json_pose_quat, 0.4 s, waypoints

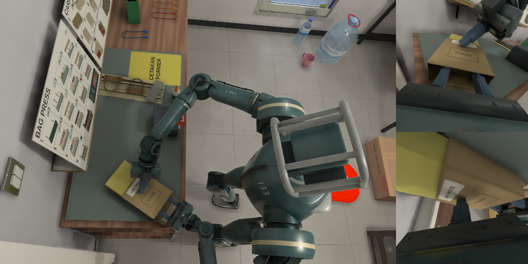R 510 39 80, 9 65 -75, -97 -11 -22, 0. L 427 78 47, 87 -45 -21, -46 -89 0, 50. Base. Camera 408 282 1259, -8 -40 -91, -99 -8 12
{"right": {"position": [0.510, 0.039, 0.080], "rotation": [0.301, -0.724, 0.594, 0.183], "gripper": 0.000}, "left": {"position": [0.427, 0.078, 0.047], "rotation": [0.149, 0.757, -0.186, 0.609], "gripper": 0.050}, "base": [0.000, 0.000, 0.000]}

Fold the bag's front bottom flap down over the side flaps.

{"right": {"position": [0.508, 0.040, 0.076], "rotation": [0.295, -0.727, 0.591, 0.187]}, "left": {"position": [0.416, 0.084, 0.048], "rotation": [0.148, 0.758, -0.185, 0.607]}}
